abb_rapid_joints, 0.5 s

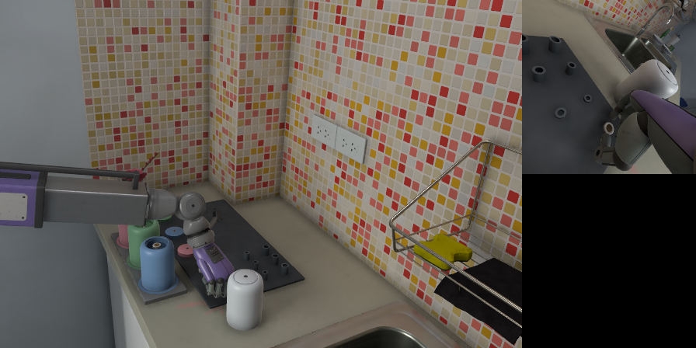R joints 30 80 190 -28 -66 67, 635 -421 8, 0 12 -99, 1 -99 -12, 12, tips 17 26 105, 18 69 105, 6 36 87, -9 31 79, -18 32 70. Torso joints 656. Base. Camera -36 -1105 746, 70 59 -40, 66 -75 5
MoveAbsJ [30.5,80.1,189.5,-28.3,-66.2,67.4], vmax, fine, tool0;
g_MoveTo 12.0;
Set_thumb [17.5,25.8,104.6];
Set_index [17.8,69.5,105.3];
Set_middle [5.8,36.2,86.7];
Set_ring [-9.1,31.3,78.7];
Set_little [-18.3,31.9,70.2];
Set_torso [656.1];
Set_base [0.0,0.0,0.0];

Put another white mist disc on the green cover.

MoveAbsJ [30.5,79.8,190.1,-28.1,-65.9,67.5], vmax, fine, tool0;
g_MoveTo 5.4;
Set_thumb [17.5,30.2,103.8];
Set_index [18.0,64.8,105.3];
Set_middle [6.2,36.1,86.3];
Set_ring [-9.1,31.2,78.2];
Set_little [-18.1,32.2,70.8];
Set_base [-0.1,-0.1,0.0];
